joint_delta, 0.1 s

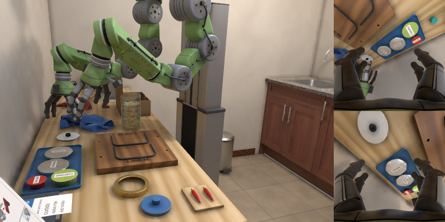R joints -17 -4 48 66 52 -131 -71, 516 -51 133, 8 9 -99, -73 69 0, 109, tips 18 -62 147, 18 62 147, -18 62 147, -18 -62 147. L joints 12 -27 66 87 135 154 -27, 456 200 232, 22 -27 -94, 76 65 0, 111, tips 18 64 147, 18 -63 147, -18 -63 147, -18 63 147. Torso joints 848. Base. Camera 594 1043 460, -44 -86 -28, -89 45 2

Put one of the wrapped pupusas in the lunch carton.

R446619410395430578507499t500500500i500500500m500500500r500500500 L501502499498501500500501t500500500i500500500m500500500r500500500 B500500500
